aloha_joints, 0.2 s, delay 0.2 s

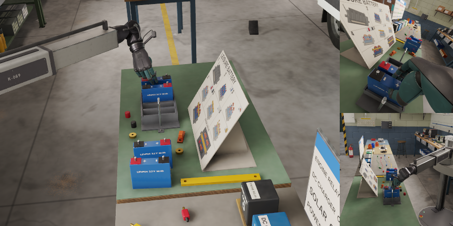R joints -18 88 285 -39 -99 135, 809 105 126, 31 -11 -94, -39 -92 -2, 26, tips 15 25 122, 23 66 123, 5 66 123, -8 28 65, -17 31 57. Torso joints 701. Base. Camera 160 -1337 949, 38 76 -54, 88 -47 -5
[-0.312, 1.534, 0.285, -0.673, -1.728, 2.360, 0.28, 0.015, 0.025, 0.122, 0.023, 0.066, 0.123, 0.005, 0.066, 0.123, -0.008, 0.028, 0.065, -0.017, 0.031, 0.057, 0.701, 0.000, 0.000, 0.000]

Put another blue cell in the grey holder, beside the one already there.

[-0.311, 1.515, 0.285, -0.671, -1.712, 2.372, 0.12, 0.020, 0.058, 0.107, 0.021, 0.046, 0.117, 0.006, 0.051, 0.116, -0.008, 0.029, 0.063, -0.016, 0.031, 0.058, 0.701, 0.000, 0.000, 0.000]
